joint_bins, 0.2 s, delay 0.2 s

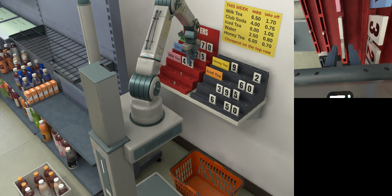R joints -26 39 -3 94 2 47 -72, 559 225 145, 0 0 -100, 100 8 0, 25. Torso joints 576. Base. Camera -551 -884 1016, 46 67 -58, 79 -61 -7

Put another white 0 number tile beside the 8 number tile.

137 120 128 132 127 131 120 57 128 128 128 128
